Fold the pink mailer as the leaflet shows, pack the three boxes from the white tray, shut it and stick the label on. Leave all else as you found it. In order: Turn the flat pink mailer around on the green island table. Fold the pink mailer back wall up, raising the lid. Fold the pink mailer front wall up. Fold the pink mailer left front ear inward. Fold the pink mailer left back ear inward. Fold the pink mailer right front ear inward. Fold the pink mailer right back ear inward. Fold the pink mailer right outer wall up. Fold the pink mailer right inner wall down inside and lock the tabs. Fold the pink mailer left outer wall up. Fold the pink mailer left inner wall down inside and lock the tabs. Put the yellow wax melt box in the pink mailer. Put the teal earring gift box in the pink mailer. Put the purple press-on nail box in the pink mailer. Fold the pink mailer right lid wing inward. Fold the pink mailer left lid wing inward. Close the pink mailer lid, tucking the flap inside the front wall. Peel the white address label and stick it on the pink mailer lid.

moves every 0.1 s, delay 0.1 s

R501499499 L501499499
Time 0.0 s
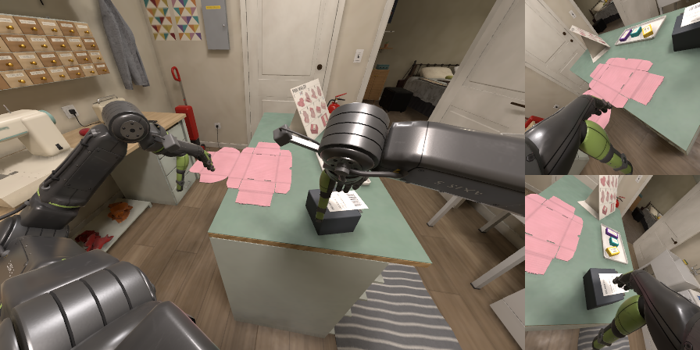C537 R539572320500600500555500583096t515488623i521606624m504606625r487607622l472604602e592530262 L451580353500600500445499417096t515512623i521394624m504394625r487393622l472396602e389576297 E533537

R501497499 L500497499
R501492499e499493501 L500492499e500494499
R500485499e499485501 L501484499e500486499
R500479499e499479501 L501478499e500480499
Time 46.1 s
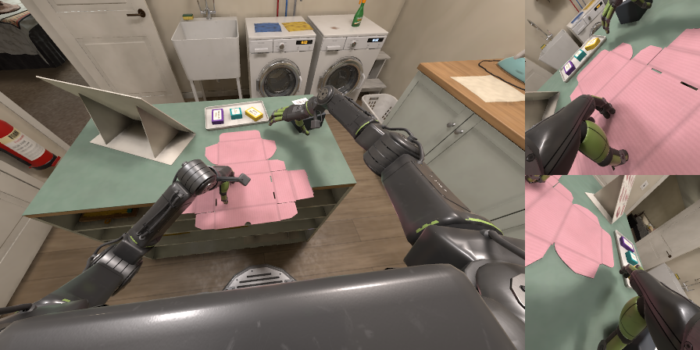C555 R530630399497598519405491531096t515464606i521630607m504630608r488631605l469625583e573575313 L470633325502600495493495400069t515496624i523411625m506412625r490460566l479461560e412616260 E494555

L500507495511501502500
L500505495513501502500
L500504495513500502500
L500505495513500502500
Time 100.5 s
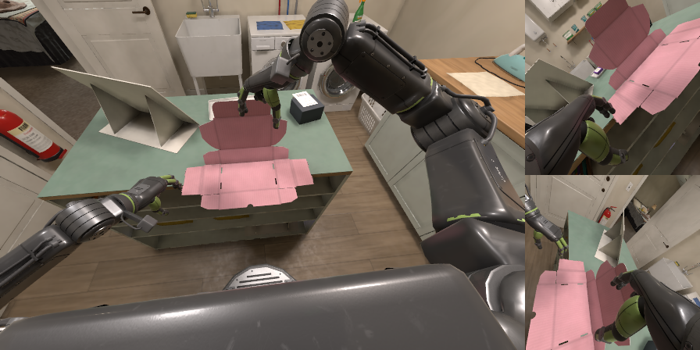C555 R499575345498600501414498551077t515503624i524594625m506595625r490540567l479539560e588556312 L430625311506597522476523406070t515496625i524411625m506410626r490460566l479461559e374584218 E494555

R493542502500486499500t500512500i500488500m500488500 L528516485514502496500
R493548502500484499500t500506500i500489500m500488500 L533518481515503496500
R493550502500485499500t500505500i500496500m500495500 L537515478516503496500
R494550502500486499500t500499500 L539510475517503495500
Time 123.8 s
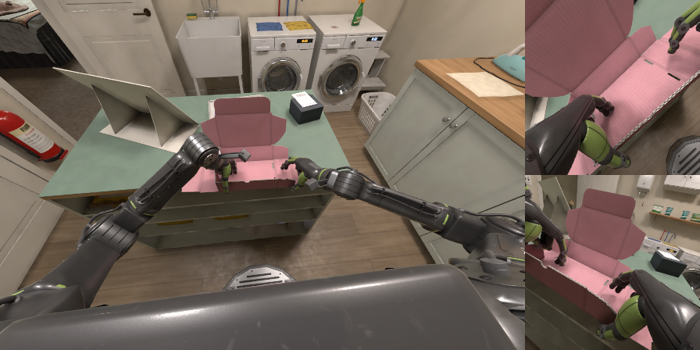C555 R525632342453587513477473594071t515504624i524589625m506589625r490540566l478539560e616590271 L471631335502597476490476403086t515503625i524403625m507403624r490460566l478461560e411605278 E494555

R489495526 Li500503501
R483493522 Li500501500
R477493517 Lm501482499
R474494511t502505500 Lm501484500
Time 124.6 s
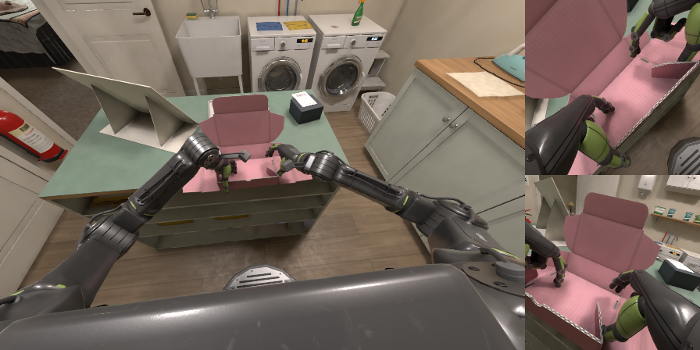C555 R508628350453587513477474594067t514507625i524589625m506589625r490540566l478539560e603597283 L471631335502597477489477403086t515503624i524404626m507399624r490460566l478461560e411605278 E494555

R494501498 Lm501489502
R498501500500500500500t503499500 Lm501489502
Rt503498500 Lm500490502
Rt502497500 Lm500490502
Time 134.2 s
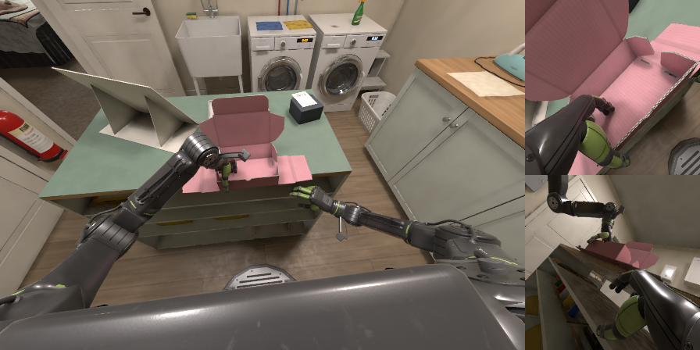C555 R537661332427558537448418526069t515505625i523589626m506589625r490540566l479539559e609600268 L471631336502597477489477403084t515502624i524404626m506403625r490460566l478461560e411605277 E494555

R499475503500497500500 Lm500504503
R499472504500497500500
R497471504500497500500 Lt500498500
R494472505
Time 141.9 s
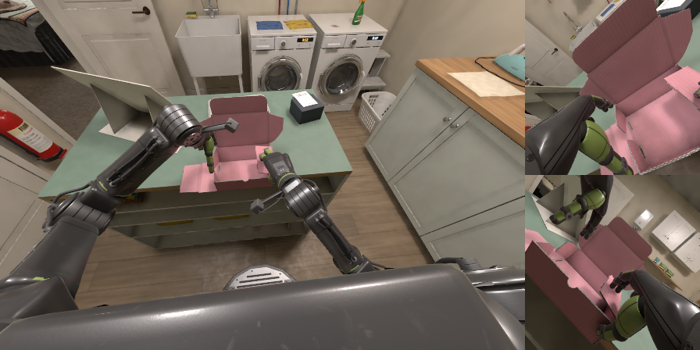C555 R506620337491587549466451580071t515504624i524590625m506589625r490540566l479539559e569628251 L459608344501600496514496401096t514520620i524394624m507393625r490460566l478461560e403590284 E494555

Ri500496501
Rt500500501
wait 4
L501502499
L501506500499500500500
Ri500496501 L501511502498499500500
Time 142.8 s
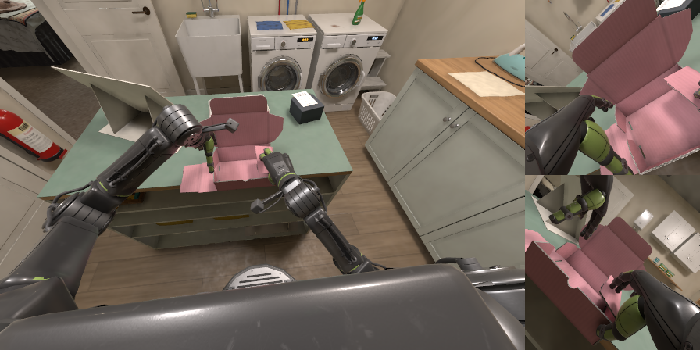C555 R506620337491587549466451580071t515504625i524590625m506589625r490540566l479539559e569628251 L459610344501600495514495401096t514520620i524394624m507393625r490460566l478461560e403591284 E494555

L501514503
L501514502499499500500
L501512501
L501510498
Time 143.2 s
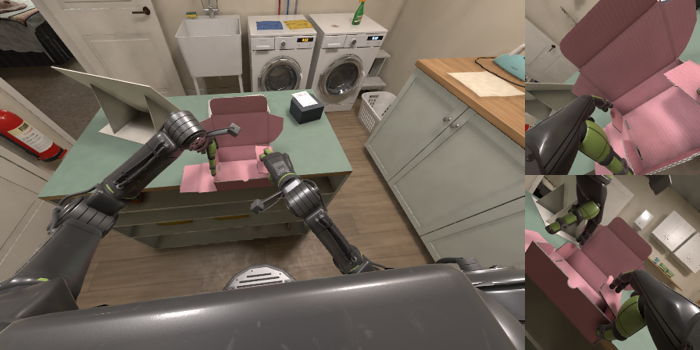C555 R506620337491587549466451580071t515504625i524589626m506589625r490540566l479539559e569628251 L460616346501600493516493401096t514520620i524394624m507393625r490460566l478461560e404593283 E494555

L501508495
L501505492499500499500
L501506488
L502506485496500500500
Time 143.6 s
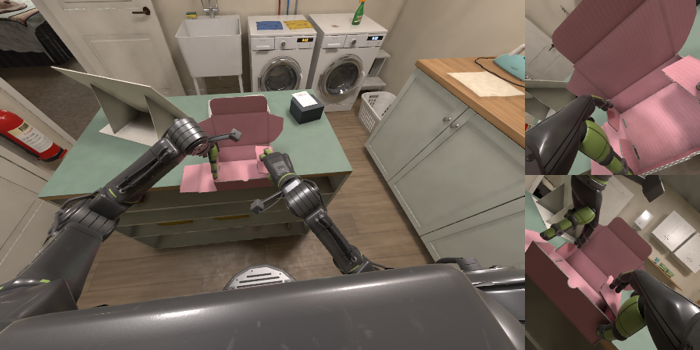C555 R506620337491587549466451580071t515504625i524589626m506589625r490540566l479539559e569628251 L460618344501600494516494401096t514520620i524394624m507388624r490460566l478461560e404595281 E494555

Ri500496500 L502507483495500500500
L502509486
L501511489500500500500
Ri501497499 L500512492506500501500
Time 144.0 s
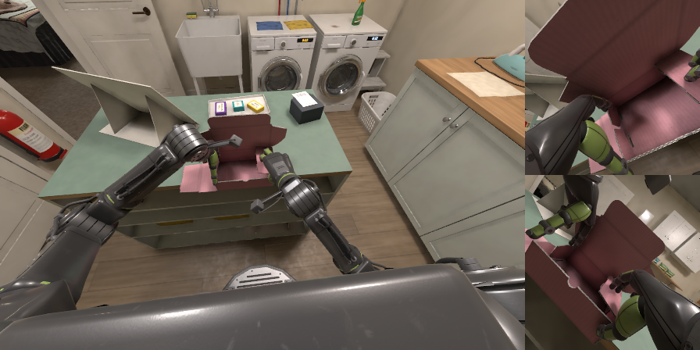C555 R506620338491587549466451580070t515504625i524588626m506589625r490540566l479539559e569628251 L461619339501600495516495401096t514520620i524394624m506391624r490460566l478461560e403596279 E494555

L500514493509500502500
Rt500501499i500498499 L500515494511500502500
Ri500499500 L500514495511500502500
L500512496507500502500e495504489
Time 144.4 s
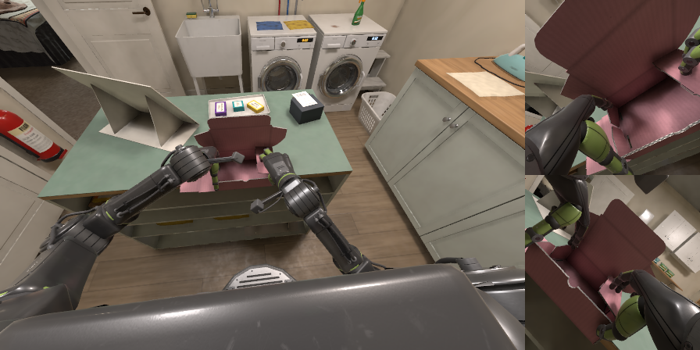C555 R506620338491587549466451580070t515504624i524588625m506589625r490540566l479539559e569628251 L461623337498599515516516402096t514520620i524394624m507389624r490460566l478461560e400600272 E494555

Rt499501500 L500510498504500501500
Ri500500501
hold
L500505499
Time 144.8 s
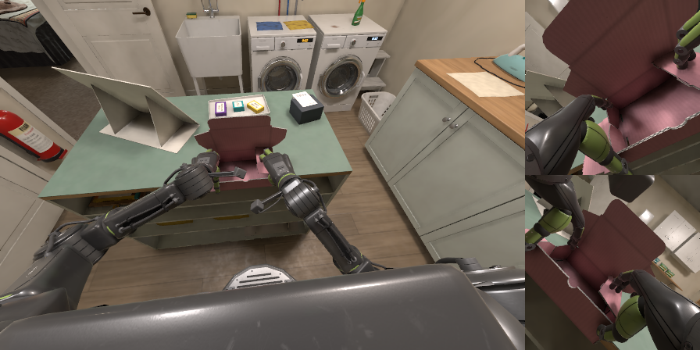C555 R506621338491587549466451580070t515504624i524588626m506589625r490540566l479539559e569628251 L461624337497598522516522404096t514520620i524394624m507388624r490460566l478461560e399601270 E494555

hold
Lt501493503
Lt503483504
Rt500501501i499500500
Lt502493502
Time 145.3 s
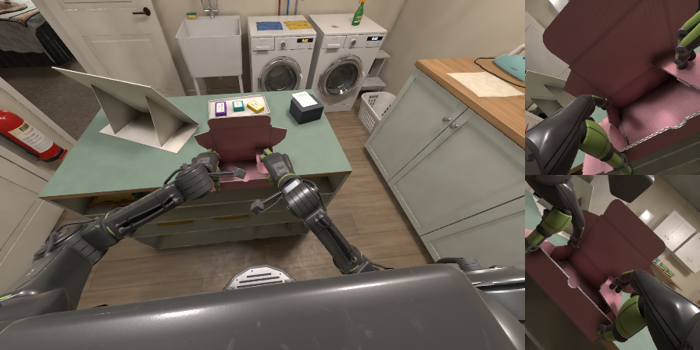C555 R506621338491587549466451580069t515505624i524588626m506589625r490540566l479539559e569628251 L461624337497598522516522404096t516509623i524394624m507388624r490460566l478461560e399601270 E494555

Rt500500501i500501500 Lt500507498
Rt500499500 Lt499510498
Lt500506498
hold
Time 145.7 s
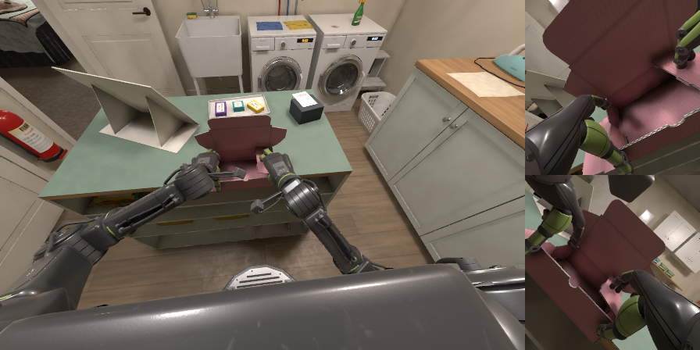C555 R506621338491587549466451580070t515504625i523589626m506589625r490540566l479539559e569628251 L461624337497598522516522404096t516515622i524394624m507388624r490460566l478461560e399601270 E494555

hold
Lt500499500
Ri500500499
Lt501500501
hold
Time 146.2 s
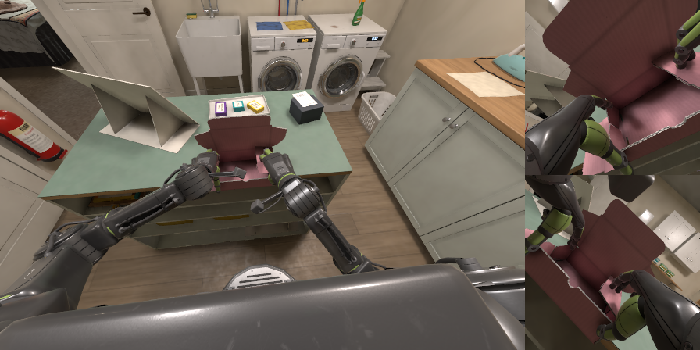C555 R506621338491587549466451580071t515504625i523590625m506589625r490540566l479539559e569628251 L461624337497598521516522404096t516515621i524394624m507388623r490460566l478461560e399601270 E494555

Lt501501500
hold
R499501502499500498500
R498501502499501497500i501499501
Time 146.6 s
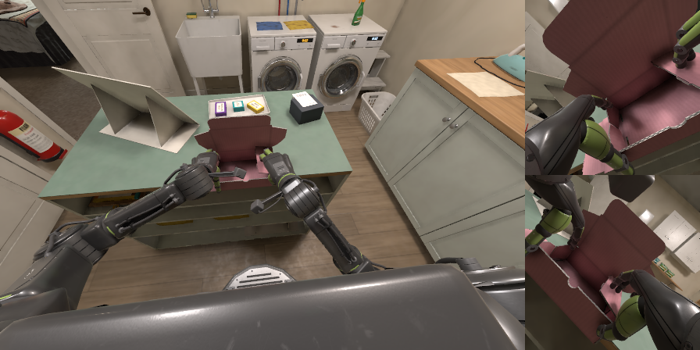C555 R506621338491587549466451580071t515504625i523590625m506589625r490540566l479539559e569628252 L461624337497598522516522404096t517516621i524394624m507388624r490460566l478461560e399601270 E494555

hold
hold
R500500500t501501500 L500500500500500500500
hold
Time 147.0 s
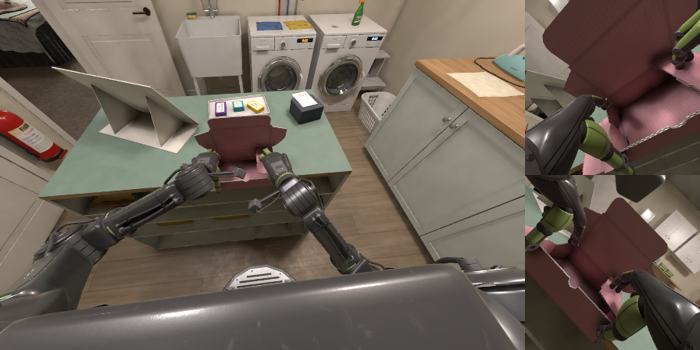C555 R506621338494587549466452581071t515503625i524589625m506589625r490540566l479539559e567628252 L461624337497598522516522404096t517516621i524394624m507388624r490460566l478461560e399601270 E494555

L500500500
Rt501502500
hold
hold
R500500501 L499503499497500500500
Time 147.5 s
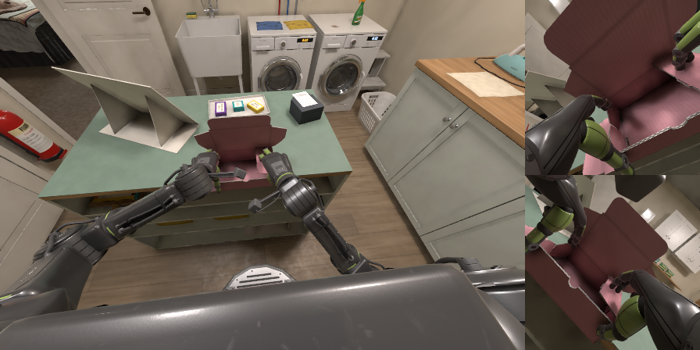C555 R506621338493587548466452581070t515504624i524589626m506589625r490540566l479539559e568628252 L461624337497597522516523404096t517516621i524394624m507390624r490460566l478461560e399601270 E494555

R500500502499500499500 L499506499495500500500
R499501504498501495500 L499507499
R496504505496502491500e491498519 L499507500496500499500
R494507505496503488500i499500500e493496526
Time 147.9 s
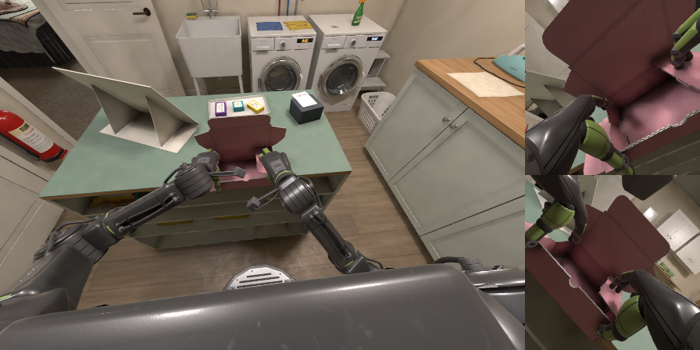C555 R506622339500589546464457583070t515504624i524589626m506589625r490540566l479539559e565627257 L460624338497598521516521403096t517516621i524394624m507388623r490460566l478461560e399601271 E494555

R495508505496504486500t500501500e494494528
R497508503497505485500e494493527
R498507502498504486500e495492525
R499507502498503489500m501500500e497494520
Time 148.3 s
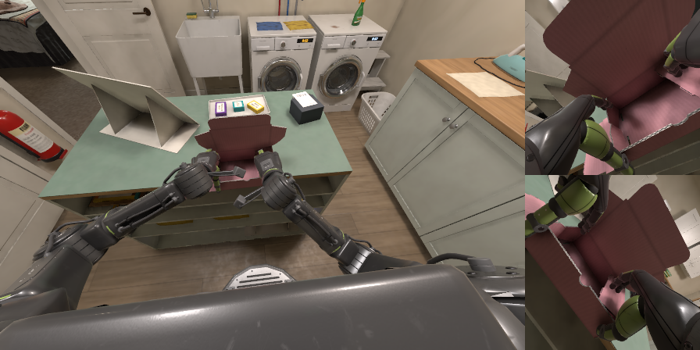C555 R505625340522588542462468587070t515505624i523589625m506589625r490540566l479539559e563625268 L461624338497598521516521404096t517516621i524394624m506388623r490460566l478461560e399601270 E494555

R500505502498502492500e499495515
R501503502499501496500e500497508
R501502501t499500500
hold
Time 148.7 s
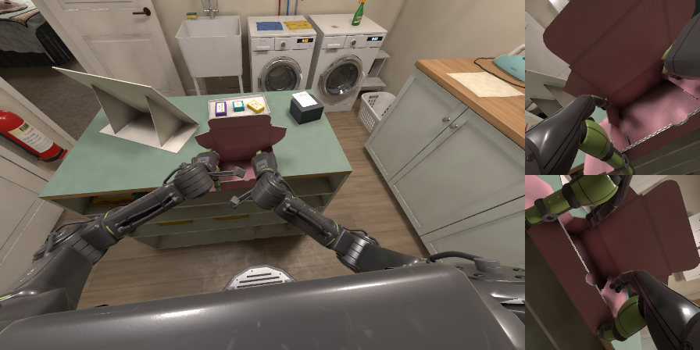C555 R505626340529587541461472588070t515505624i523589625m506590625r490540566l479539559e563623272 L461624338497598521516521404096t517516621i524394624m506388623r490460566l478461560e399601270 E494555

hold
R502502500t500496500i500504500m500503501
R503502499498498501500t500488500i500509500m500513501 L500506500m500505502
R504502498498497501500i500509500m500515500
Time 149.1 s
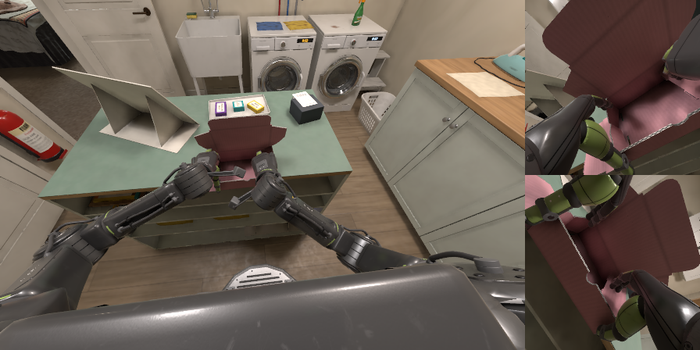C555 R506626340528587540460473588078t515500625i523593626m506594626r490540566l479539559e564623272 L461624337497598521516521404096t517516621i524394624m506389623r490460566l478461560e399601270 E494555

R505502498498496501500i500507500m500513500
R505501499497496502500i500504500m500506499
R506501499497495502500m500498500
R506501500497494502500i500501500m500495500
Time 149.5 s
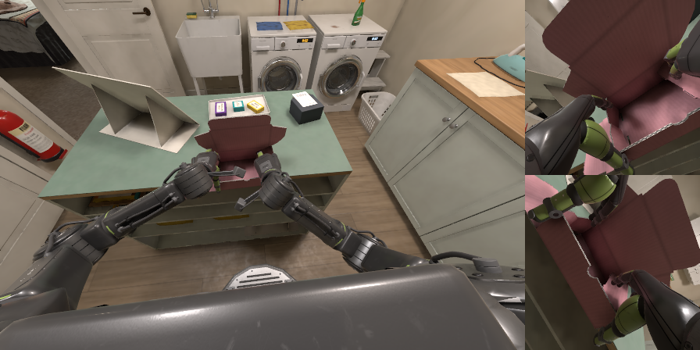C555 R508627339523589539454475585096t515492624i524603625m507606625r490540566l479539559e568623271 L461624337497598521516521403096t517516621i524394624m506389623r490460566l478461560e399601270 E494555

R506500502497492501500
R506500503496489501500i500499500m500495500
R507500504496486502500m500494500
R507500505495484502500i500499500m500494501
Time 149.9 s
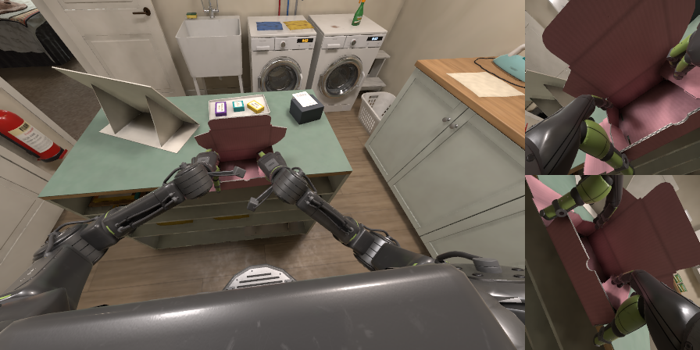C555 R510626340514591538440477577095t515492624i523602625m506603624r490540566l479539559e577620272 L461624337497598521516521403096t517516621i524394624m506389623r490460566l478461560e399601270 E494555

R507500506495483502500i500499500m500494501
R507500507495483502500
R506501507495483502500
R505500508495483502500
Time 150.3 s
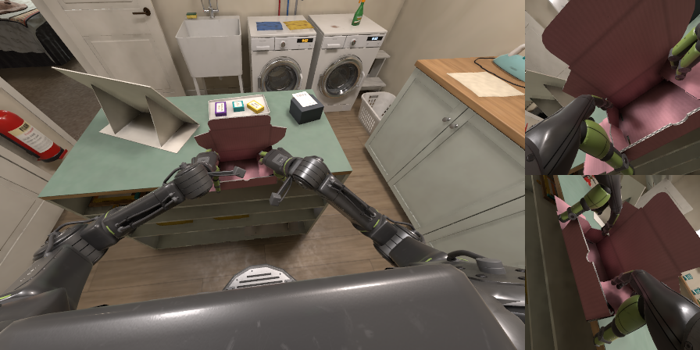C555 R512626342502594534423480560093t515492624i523601625m506600625r490540566l479539559e588613275 L460624337497598521516521403096t517516621i524394624m506389623r490460566l478461560e399601270 E494555

R505500508495483502500
R504500509495484501500
R504500509494484501500
R503500509494484501500m500500501
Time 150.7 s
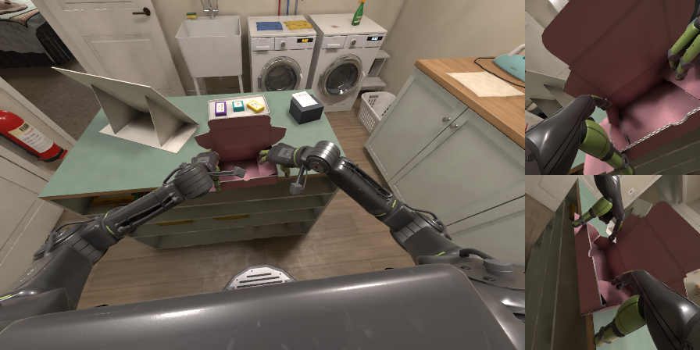C555 R513626345493596526410482541092t515492624i523601625m507599625r490540566l479539559e595605281 L460624337497598521516521403096t517516621i524394624m506389623r490460566l478461560e399601270 E494555

R502500509494484501500
R501500509493484501500
R501500509493483501500
R500501509493483501500m499500500
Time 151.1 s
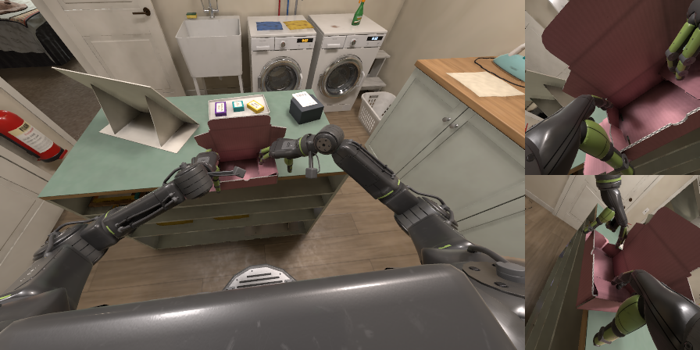C555 R514626349486598514403483519093t515492624i523601625m507599626r490540566l479539559e595600288 L460624337497598521516521404096t517516621i524394624m506389623r490460566l478461560e398601270 E494555

R500501508494484501500m499501500
R499501508494485500500
R498500507494486500500
R498500506496489500500
